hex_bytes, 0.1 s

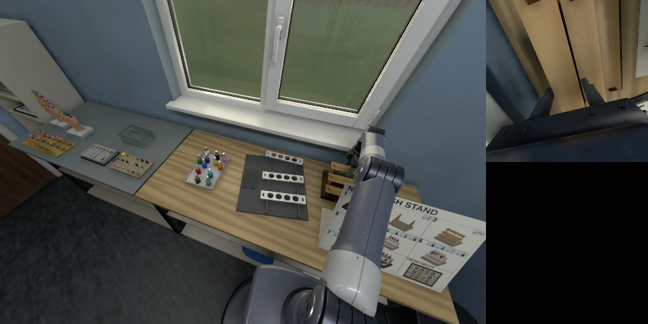R 539 700 568, -1 100 0, -35 0 -94, 57. Base. Camera 810, 0 75 66, 100 0 0

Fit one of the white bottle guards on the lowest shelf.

7FB8017BC8008008007B1800800800
